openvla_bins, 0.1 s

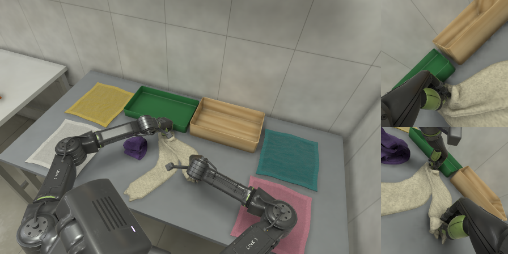R 12 198 1092, -4 67 74, 7 -74 67, 1, tips 15 36 125, 21 52 126, 3 52 126, -13 47 122, -28 49 109. L -112 42 1243, 2 61 80, -51 69 -51, 0, tips 13 -48 121, 22 -49 125, 3 -50 125, -12 -47 122, -28 -49 109. Base. Camera 972, 3 -67 -74

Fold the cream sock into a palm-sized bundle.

126 123 120 128 129 129 0 128 128 128 128 128 128 128 128 128 128 128 128 128 128 128 128 128 128 128 128 128 0 128 128 128 128 128 128 128 128 128 128 128 128 128 128 128 128 128 128
